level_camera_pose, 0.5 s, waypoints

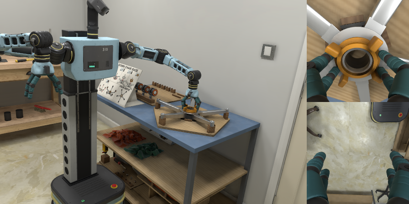R -439 338 1064, 0 100 0, 72 0 69, 112, tips 19 -66 131, 19 66 131, -19 66 131, -19 -66 131. L 289 557 1641, 1 100 0, -92 0 40, 74, tips 18 44 131, 19 -46 131, -19 -44 131, -19 46 131. Base. Camera 1398, 2 31 95, 100 -7 0
R390585516500600500572500569112t500500500i500500500m500500500r500500500 L572639660501600500408500540074t500500500i500500500m500500500r500500500 B500500500

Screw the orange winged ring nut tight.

L572639660501600500407501537059t501500500i500507500m500500499r500495500
